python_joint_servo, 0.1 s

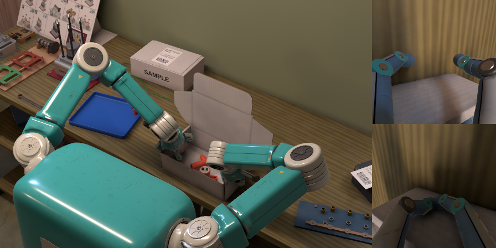R joints 102 48 -99 120 58 -73 -29, 488 -138 36, 55 -6 -83, -54 73 -41, 11, tips 0 -5 121, 5 0 122, 0 19 119, -19 0 119. L joints 117 36 -113 112 71 -67 -28, 497 120 40, 52 19 -83, 54 68 50, 69, tips 0 41 123, 41 0 124, 0 -41 123, -42 0 123. Torso joints 326. Base. Camera -624 -695 1296, 63 43 -64, 56 -83 -1
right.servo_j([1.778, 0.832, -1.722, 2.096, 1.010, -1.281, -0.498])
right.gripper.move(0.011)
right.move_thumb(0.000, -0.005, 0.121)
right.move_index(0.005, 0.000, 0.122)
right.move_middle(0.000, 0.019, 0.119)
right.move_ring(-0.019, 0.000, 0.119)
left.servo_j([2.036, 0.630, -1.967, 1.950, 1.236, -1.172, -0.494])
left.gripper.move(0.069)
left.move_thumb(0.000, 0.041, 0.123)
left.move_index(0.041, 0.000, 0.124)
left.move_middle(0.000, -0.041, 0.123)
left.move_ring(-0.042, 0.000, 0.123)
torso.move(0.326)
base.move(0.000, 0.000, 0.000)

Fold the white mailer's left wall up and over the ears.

right.servo_j([1.766, 0.806, -1.739, 2.086, 0.975, -1.297, -0.469])
right.gripper.move(0.000)
right.move_thumb(0.000, 0.021, 0.098)
right.move_index(-0.031, 0.000, 0.082)
right.move_middle(0.000, -0.009, 0.099)
right.move_ring(0.008, 0.000, 0.101)
left.servo_j([2.040, 0.627, -1.967, 1.953, 1.226, -1.179, -0.483])
left.gripper.move(0.070)
left.move_thumb(0.000, 0.042, 0.123)
left.move_middle(0.000, -0.042, 0.123)
base.move(0.000, 0.000, -0.001)
